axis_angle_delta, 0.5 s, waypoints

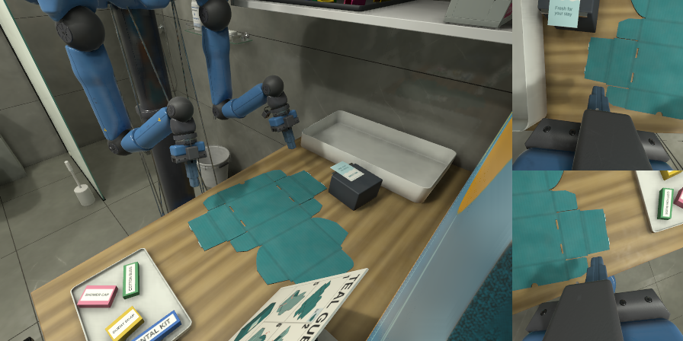R 403 -113 130, 41 -17 -90, -10 -98 14, 0. L 445 274 128, 43 8 -90, -11 -98 -14, 0. Base. Camera 1010 -358 668, -61 50 -62, 63 77 0

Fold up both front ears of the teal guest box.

right position: 0.0 0.4 -9.0; rotation: 0.10 0.97 -0.21 8.8; gripper: 0.0
left position: 0.2 -0.2 -8.9; rotation: 0.12 0.99 0.12 8.5; gripper: 0.0
base: 0.0 0.0 0.0
